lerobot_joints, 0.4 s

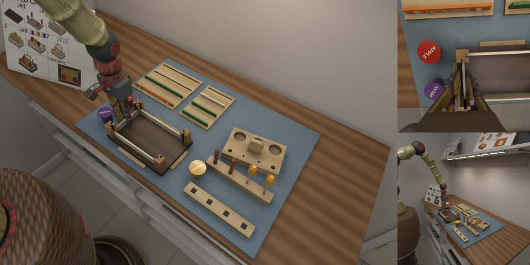R joints -34 12 41 100 0 27 10, 426 266 54, 0 0 -100, 41 -91 0, 18. Torso joints 312. Base. Camera 358 -326 695, 32 52 -79, 87 -49 3
{"j1.pos": -33.9, "j2.pos": 11.7, "j3.pos": 41.2, "j4.pos": 100.3, "j5.pos": -0.3, "j6.pos": 26.8, "j7.pos": 10.0, "grip.pos": 13, "t1.pos": 311.6, "forward.pos": 0.0, "left.pos": 0.0, "turn_left.pos": 0.0}

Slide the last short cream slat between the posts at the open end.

{"j1.pos": -33.7, "j2.pos": 11.4, "j3.pos": 41.1, "j4.pos": 100.4, "j5.pos": -0.3, "j6.pos": 27.0, "j7.pos": 9.8, "grip.pos": 14, "t1.pos": 311.7, "forward.pos": 0.2, "left.pos": 0.0, "turn_left.pos": 0.0}
